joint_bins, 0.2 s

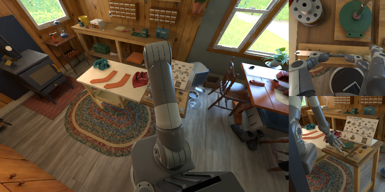R joints 0 43 -12 123 34 -9 89, 566 -147 52, 32 -25 -92, -60 -80 1, 43, tips 0 -35 158, 30 104 172, 0 32 160, -30 100 173. Torso joints 864. Base. Camera 12 137 894, 59 -16 -79, -26 -97 0

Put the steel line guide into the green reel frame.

125 123 123 129 128 134 125 47 128 129 128 128 127 128 128 127 128 128 127 129 128 128 128 128
